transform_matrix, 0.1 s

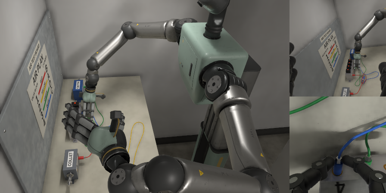R 613 -279 928, 23 12 -97, -12 99 10, 10, tips 0 -14 144, 23 83 143, 0 14 147, -23 87 141. L 511 359 1484, 28 -96 -10, -91 -23 -34, 126, tips 0 76 145, 23 -74 147, 0 -74 147, -23 -74 147. Base. Camera 472 839 1939, -15 -76 -63, -99 15 5
right matrix: -0.966 -0.123 0.228 0.613 -0.096 0.988 0.122 -0.279 -0.240 0.096 -0.966 0.928; gripper: 0.010; thumb: 0.000 -0.014 0.144; index: 0.023 0.083 0.143; middle: 0.000 0.014 0.147; ring: -0.023 0.087 0.141
left matrix: -0.303 -0.911 0.279 0.511 -0.185 -0.231 -0.955 0.359 0.935 -0.341 -0.099 1.484; gripper: 0.126; thumb: 0.000 0.076 0.145; index: 0.023 -0.074 0.147; middle: 0.000 -0.074 0.147; ring: -0.023 -0.074 0.147
base: 0.000 0.000 0.000

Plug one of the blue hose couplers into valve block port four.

right matrix: -0.965 -0.121 0.231 0.604 -0.094 0.988 0.123 -0.277 -0.243 0.097 -0.965 0.928; gripper: 0.009; thumb: 0.000 -0.013 0.143; index: 0.023 0.082 0.143; middle: 0.000 0.014 0.146; ring: -0.023 0.089 0.140
left matrix: -0.304 -0.911 0.280 0.511 -0.186 -0.231 -0.955 0.359 0.934 -0.343 -0.099 1.484
